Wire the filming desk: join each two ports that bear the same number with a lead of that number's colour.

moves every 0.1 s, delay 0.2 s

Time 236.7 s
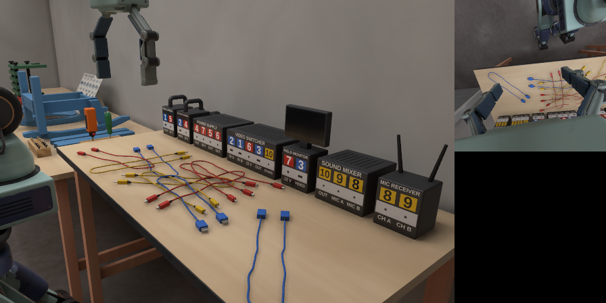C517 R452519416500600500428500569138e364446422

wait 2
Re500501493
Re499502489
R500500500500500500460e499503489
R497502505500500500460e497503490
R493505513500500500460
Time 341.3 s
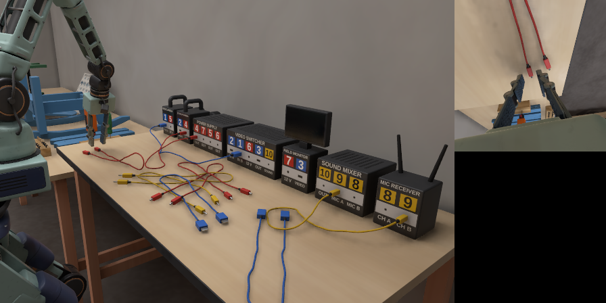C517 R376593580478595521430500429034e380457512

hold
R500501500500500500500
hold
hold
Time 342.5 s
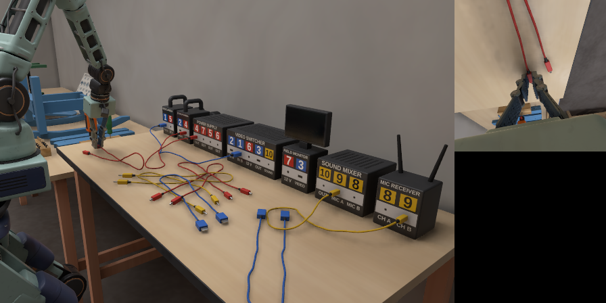C517 R376594580478595522429500430011e380457512

R530477528499532500500
R537490534499538500500
R540497536500541500500
R540500536500541499500e486512530
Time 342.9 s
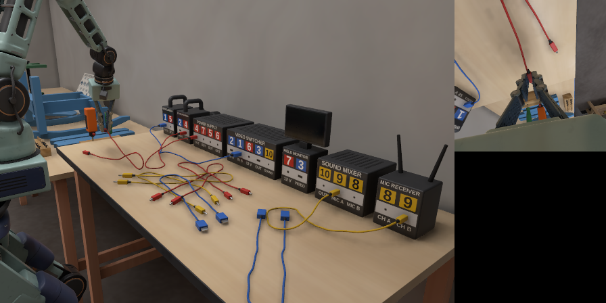C517 R384579588486595527411500455011e374453507

R540501536500541499500e482516535
R539501536500542499500
R539501535500542499500
R538500535500541499500
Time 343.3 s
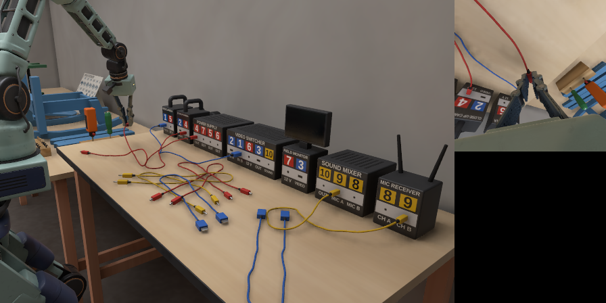C517 R402578604504596529401499515011e369459520

R536503533500537499500
R531511528500528499500
R526519522501517499500
R519520515501508500500
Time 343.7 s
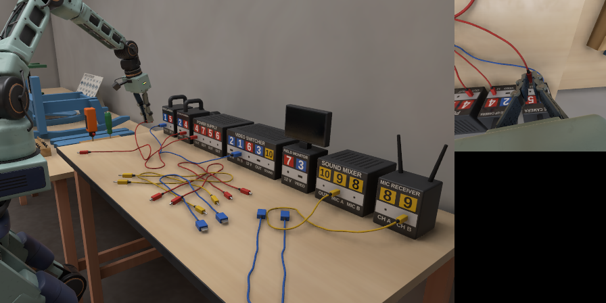C517 R419579619520596520427500569011e364472538

R512517509
R507510504
R503503503501500499500
R501500501
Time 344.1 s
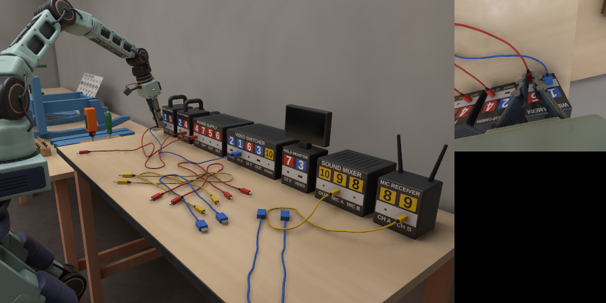C517 R428587626523596517440501580011e368484547

hold
hold
hold
hold
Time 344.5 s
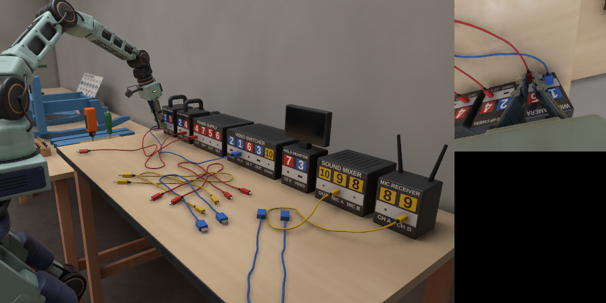C517 R429588627524596517440501580011e368485547

hold
hold
R503501502
R505502503500501501500
R507502504
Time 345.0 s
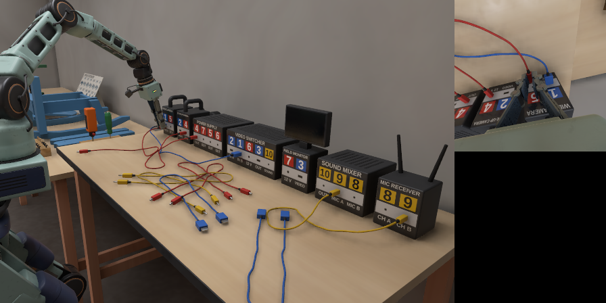C517 R429587627524596517440500580011e368485547

R508500505
R509500507
R510500508
R511501508
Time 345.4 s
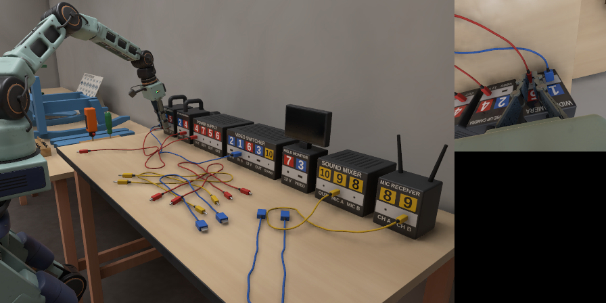C517 R432588629523596517440500580011e371488549

R512501509
hold
hold
R504501503
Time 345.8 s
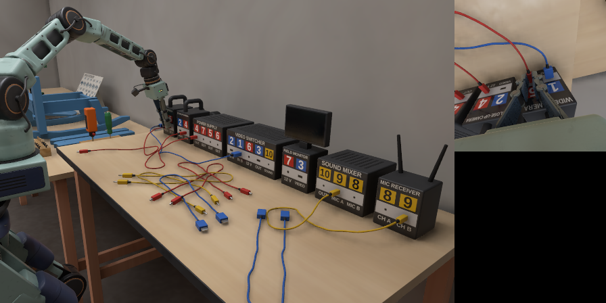C517 R433588630522596516440500580011e373491550

R499501500
R498501499
hold
hold
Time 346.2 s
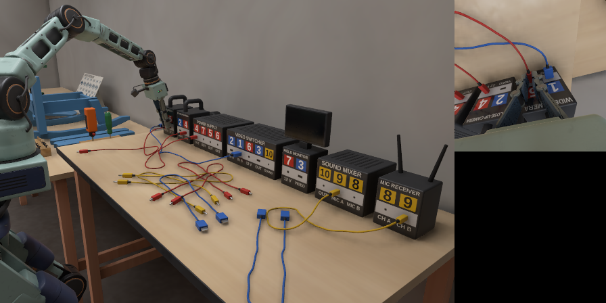C517 R433588630523596517440500580011e372490549

hold
hold
R499501499500500500523
hold
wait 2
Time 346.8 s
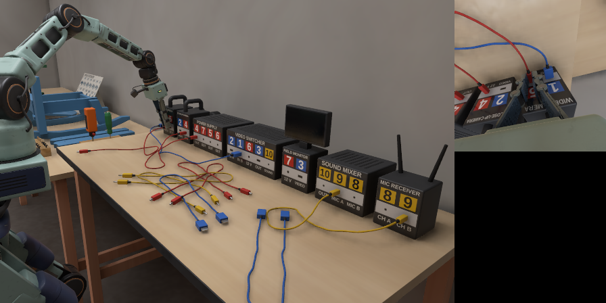C517 R433588630523596518440500580014e372489549

hold
hold
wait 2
R496493497
R491485493500499500500
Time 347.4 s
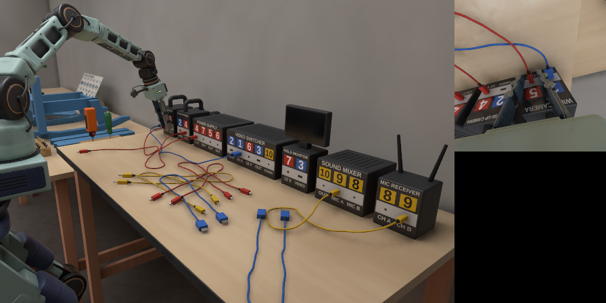C517 R433588630523596518440500580034e372489549

R483479488500495500500
R477478483500489500500
R473485479500477500500
R471493476499466500500e503467469
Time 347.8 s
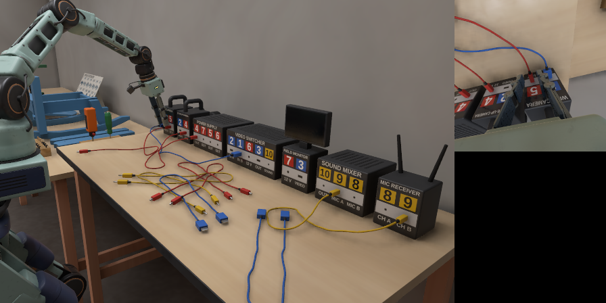C517 R430584628523596518439500579034e369483545

R470499475499460500500
R468500475500458501500
R468499474500456501500
R467499474500456500500
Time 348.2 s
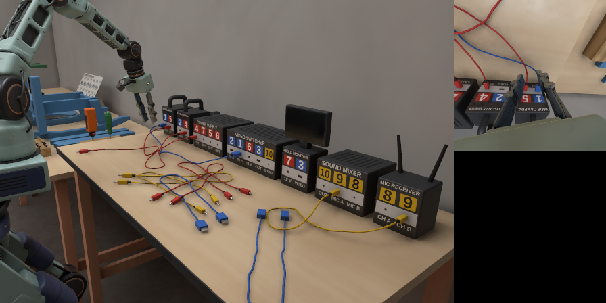C517 R416579617513596527409500542034e369468532

R466500474500456500500
R467500474499456501500
R467499473499455501500
R467499474499456501500
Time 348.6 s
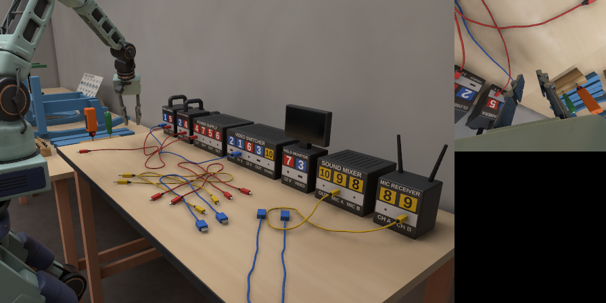C517 R403578607496595530401501485034e378460519

R467500473499456501500
R467500473500456501500e503499496
R467500473500456501500
R466499473499456501500
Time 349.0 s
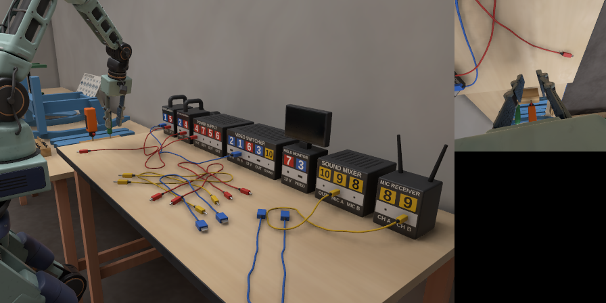C517 R386578593477595519438500421034e382458513

R469500474499457500500
R471501476500461500500
R478508482500471501500
R486516489499481501500
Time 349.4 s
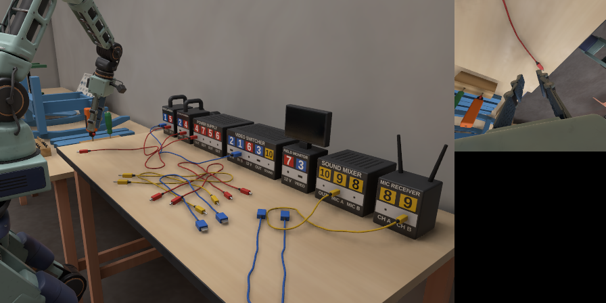C517 R372577581470595500500500400034e382457512

R494520495499491501500
R498518499
R500512500500500500500
R501505500
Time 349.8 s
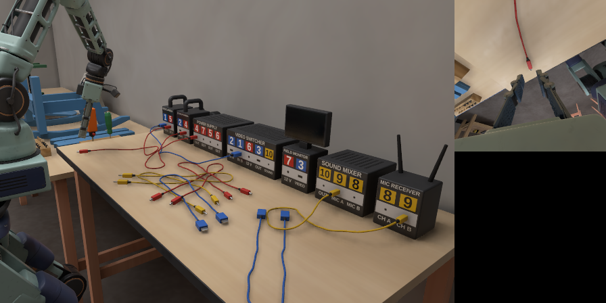C517 R365583576471595490532500405034e383460516

hold
hold
R500500500
hold
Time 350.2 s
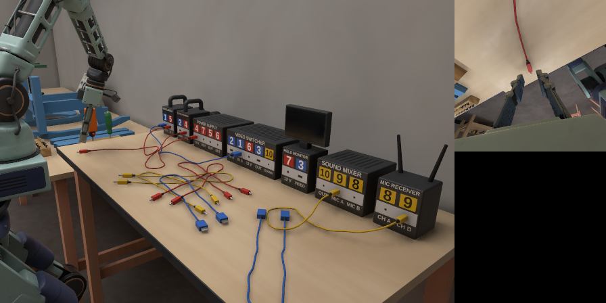C517 R365586576471595490532500405034e384461517

hold
R500509500
R500518500
R500522500
R500521500
R500515500
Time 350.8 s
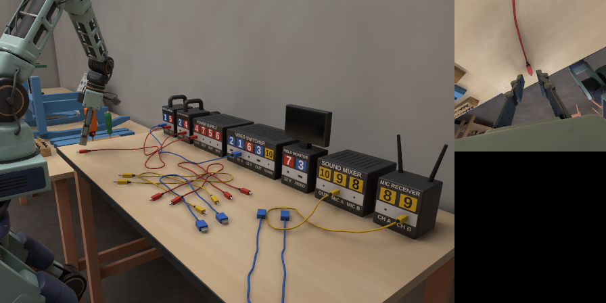C517 R365589576471595490532500405034e385463519

R500509500500500500466
hold
hold
hold
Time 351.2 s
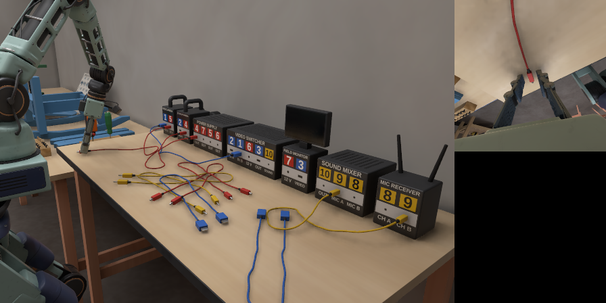C517 R365597576470595490532500405031e387466523

hold
hold
hold
hold
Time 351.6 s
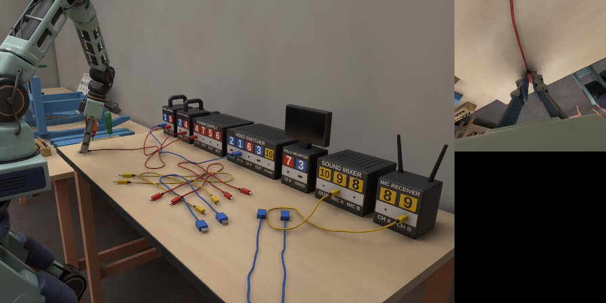C517 R365597576470595490532500405011e387466523

R500491500
R501480500500501500500
R506468499500505500500
R514462498500511500500
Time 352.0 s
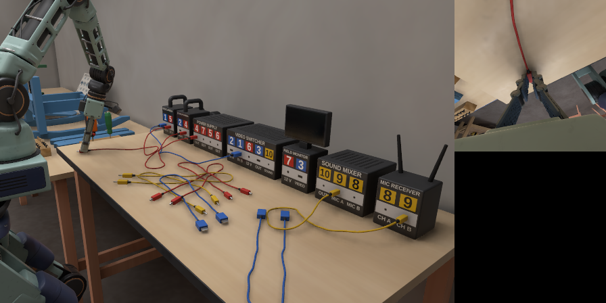C517 R365596576470595490532500405011e387465522

R529468496500523500500
R543478495500534500500e497485473
R552489495500540501500e500489478
R554497494500542500500
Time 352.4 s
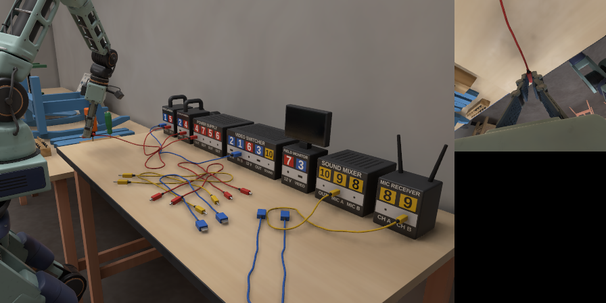C517 R369583575470595494519500402011e384458511

R555501494500543500500
R555500494500544499500
R556500494499544499500
R556500494499544499500
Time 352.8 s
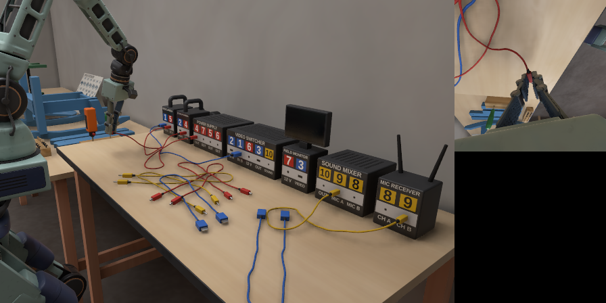C517 R395579572473595515451500413011e385454503

R557500494500544499500
R556500493500543499500
R556500493500543500500
R555501494499544500500
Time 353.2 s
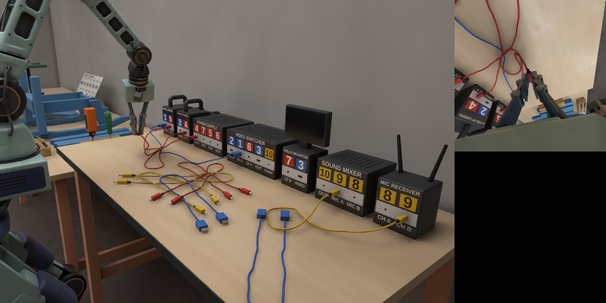C517 R420579570488595528407500462011e386453500

R555500493499544499500
R555500493499543499500
R554500493500542499500e499512526
R550502495500539499500
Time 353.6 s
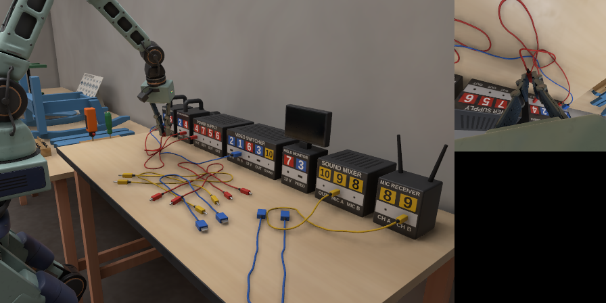C517 R445579566508595529404499528011e388455503

R542510500499530499500
R533518505499519499500
R521520507500509499500
R512517507
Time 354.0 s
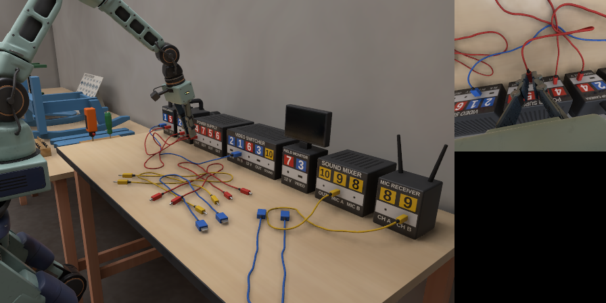C517 R464580564521596521430500572011e390462515

R506510505
R503503504
hold
hold
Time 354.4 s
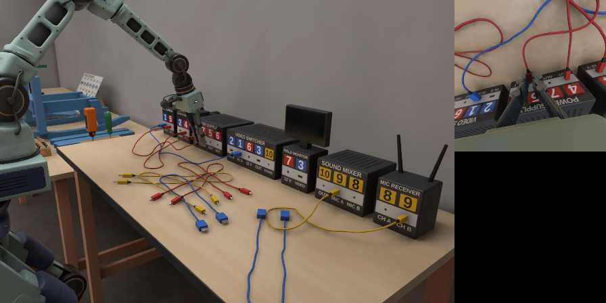C517 R473588567524596517440500580011e394468521

hold
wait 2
R503500501500501501500
R505501503499501502500
R506501504
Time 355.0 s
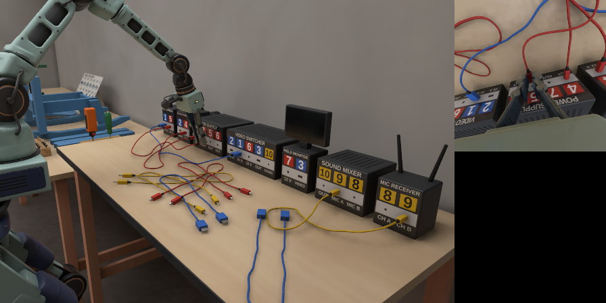C517 R474588568524595518440500580011e395469522

R506501504
R508500505
R510500507
R511501509
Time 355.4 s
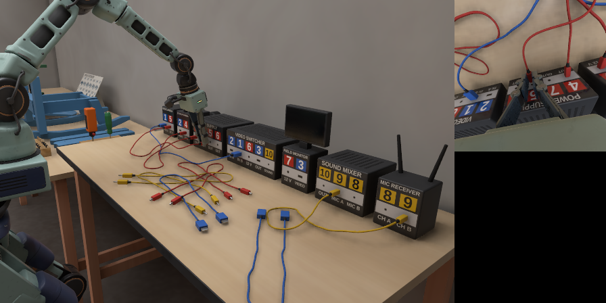C517 R476588569522596517440500580011e396471523

R513501510
R512501510502500498500
R508501507
R504501504
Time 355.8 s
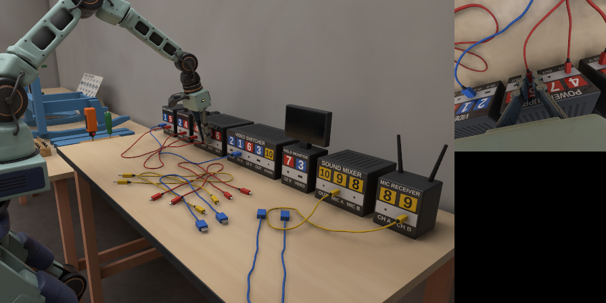C517 R478588570520597515440500580011e399474525

R499501500
R498501499
hold
hold
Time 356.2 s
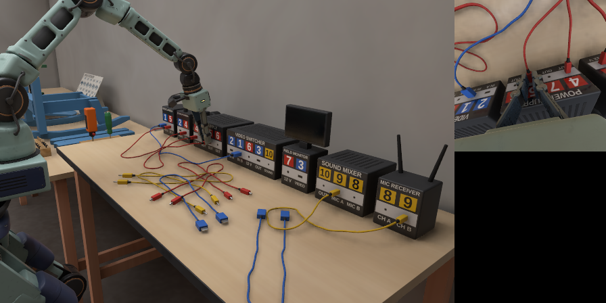C517 R478588570522596517440500580011e398472524

hold
hold
R499500500499500500523
hold
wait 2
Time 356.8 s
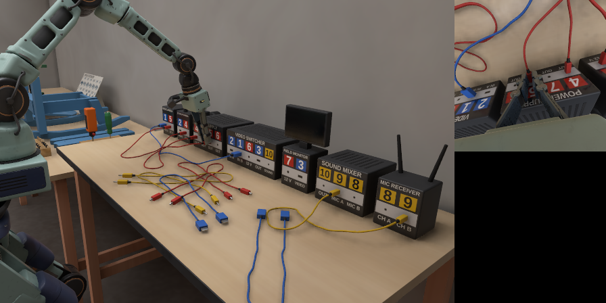C517 R478588570523596517440500580011e397472524

hold
hold
R500500500
hold
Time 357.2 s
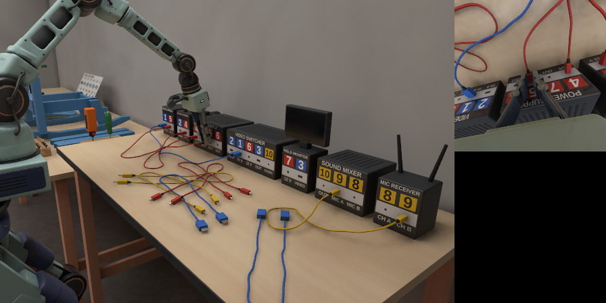C517 R478588570523596517440500580019e397472524

hold
hold
R495493497
R490486492
R484480483500497501500
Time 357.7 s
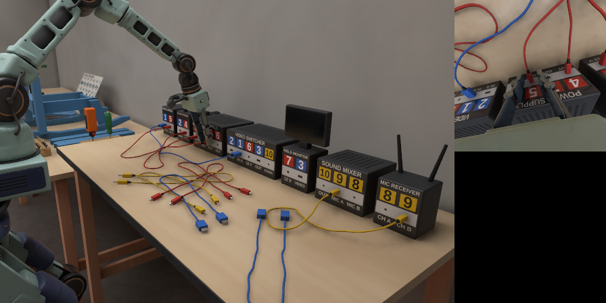C517 R478588570523596517440500580034e397472524

R480479472499493502500
R478485458498486503500
R477494448496479504500
R477499441495475504500
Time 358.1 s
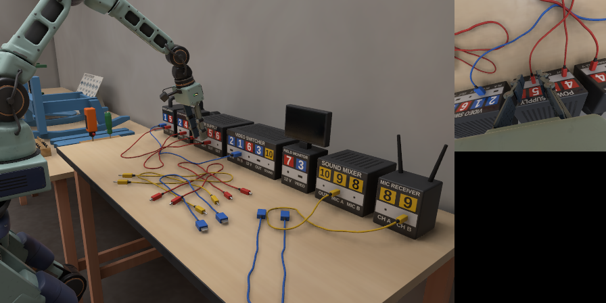C517 R471580563521596517436500577034e392464516

R476500438494473504500
R475499436494473504500
R476500437493473503500
R476500438493473503500
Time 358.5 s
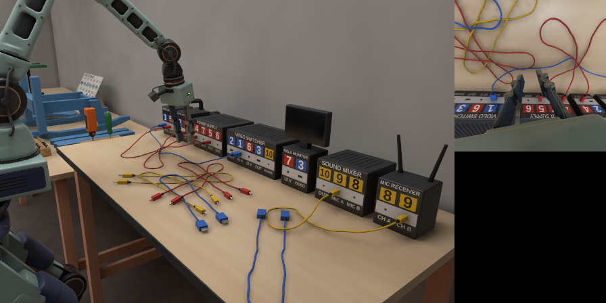C517 R461578538510598517413501550034e390455499

R478502442493475502500
R484509457495482501500
R489516473496488501500
R496520487e509504507
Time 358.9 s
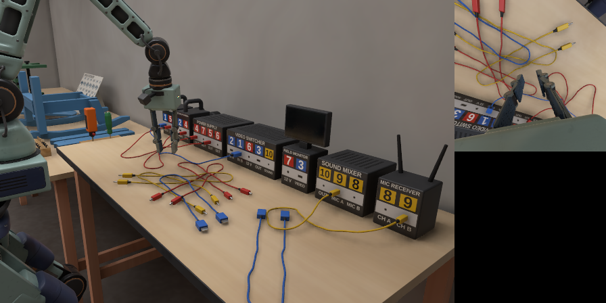C517 R450578512502599510401501513034e386450487

R499519496
R500512500499500500500
R500505500
hold
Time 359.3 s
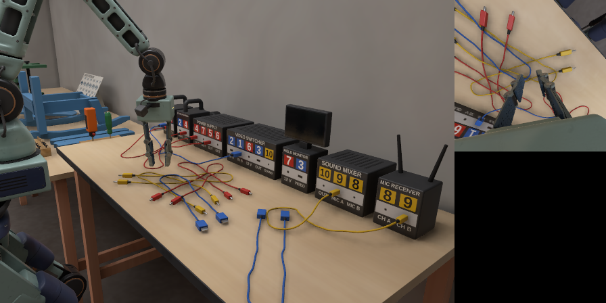C517 R447586505500600507400500502034e389451488

hold
R501500500
hold
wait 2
R500505500500500500482
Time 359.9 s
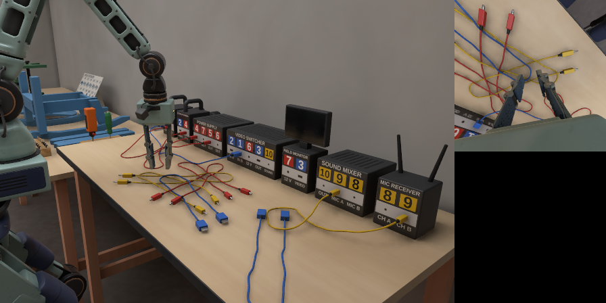C517 R447587505500600507400500502034e390452489

R500511500
R500516501
R499517500
R500516500
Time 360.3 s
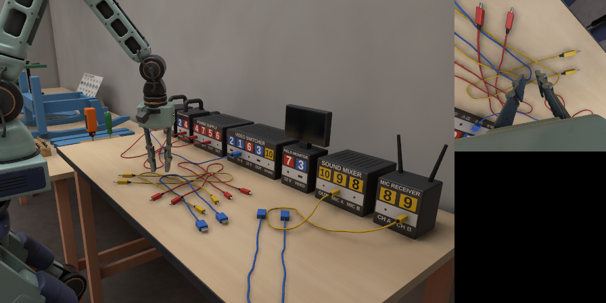C517 R448590505500600507400500502023e391453489

R500514500
R500511500
R500507500
R500503500
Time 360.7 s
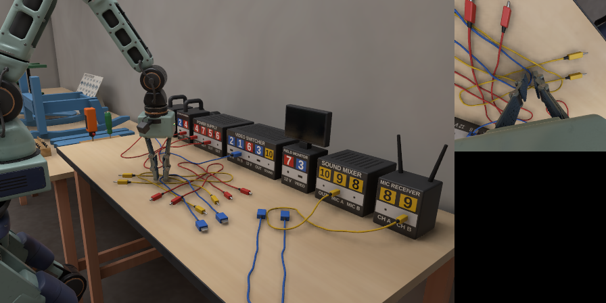C517 R447596505500600507400500502016e396455491

hold
hold
R500502500500500500492
R500502500500500500492
R500502500500500500492
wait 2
R500501500500500500486
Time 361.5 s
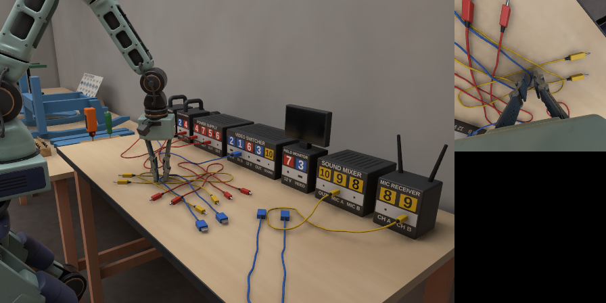C517 R447598505500600507400500502016e398456492

hold
hold
hold
R500500500
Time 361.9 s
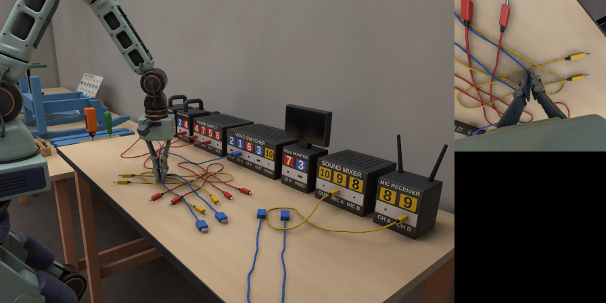C517 R447598505500600507400500502003e398456492

hold
hold
R500497500
R500492500
R500483500
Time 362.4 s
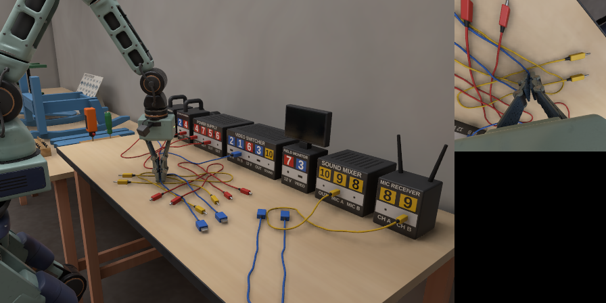C517 R447598505500600507400500502002e398456492

R501475500
R502467499
R503460499
R504453498
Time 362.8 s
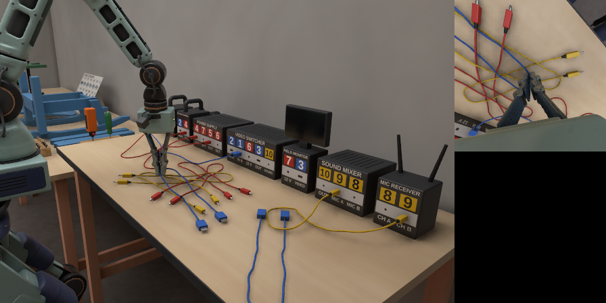C517 R447593505500600507400500502002e393453490

R505449498
R507448498500500502500
R508449497499500503500
R510449497499500503500
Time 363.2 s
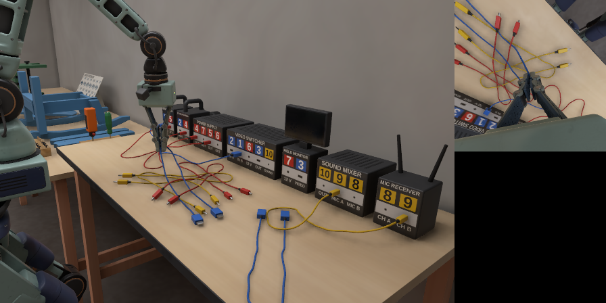C517 R449571504501600507400500502002e381448484

R511449497499500503500
R512449497499500503500
R513449497
R513449496
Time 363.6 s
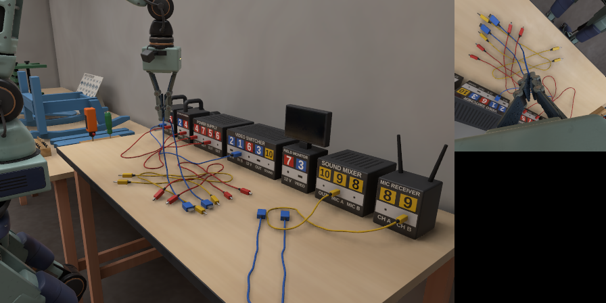C517 R454549503497600506400497502002e376447480

R513449496
R513449497501500499500
R512449497
R510449497500500498500
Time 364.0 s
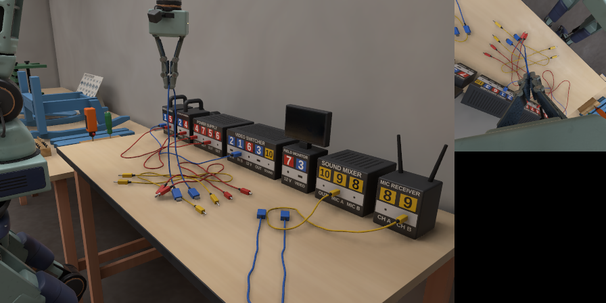C517 R458529501496600505400495502002e377447480

R510450498500499497500
R508453499501499496500
R508457499502500495500
R506465498502500493500
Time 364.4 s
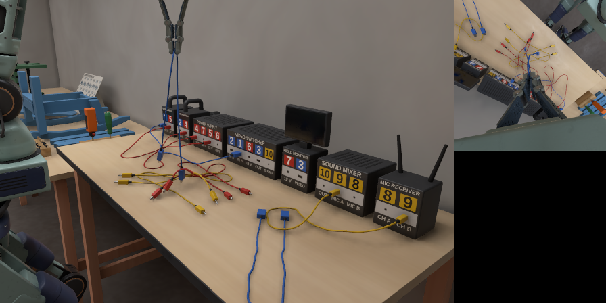C517 R464503500499600506400499502002e379448481

R505474499502500492500
R504482500502500493500
R502489500501500496500
hold
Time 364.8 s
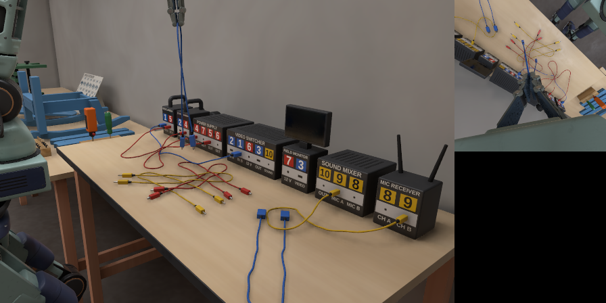C517 R467487499509599509400509502002e379447480

R501499501
hold
hold
hold
